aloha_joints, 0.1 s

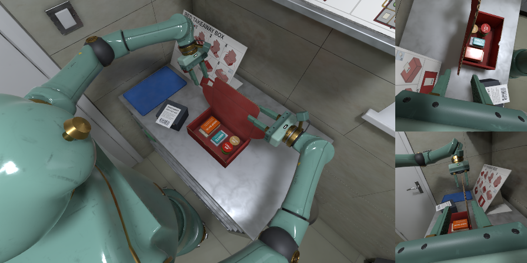R joints 51 23 -33 68 143 -87 128, 553 -68 1121, 0 99 -14, 100 0 3, 45. L joints 82 41 -77 72 130 -95 -33, 563 214 1077, 2 -43 -90, -100 0 -1, 45. Torso joints 419. Base. Camera 181 -191 1670, 29 35 -89, 72 -70 -4
[1.438, 0.709, -1.340, 1.254, 2.278, -1.657, -0.573, 0.41, 0.885, 0.406, -0.584, 1.184, 2.496, -1.513, 2.228, 0.41, 0.419, 0.000, 0.000, 0.000]

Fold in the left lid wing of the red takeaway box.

[1.389, 0.680, -1.339, 1.248, 2.212, -1.593, -0.594, 0.41, 0.884, 0.407, -0.583, 1.185, 2.494, -1.510, 2.228, 0.41, 0.419, 0.000, 0.000, 0.000]
